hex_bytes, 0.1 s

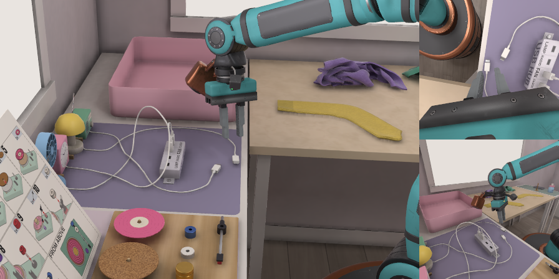R 70 651 1266, 7 97 -22, -95 0 -33, 25. Base. Camera 727, 1 47 88, 100 -2 0

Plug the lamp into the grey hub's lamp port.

7F67F48257C48A189CC68800800800
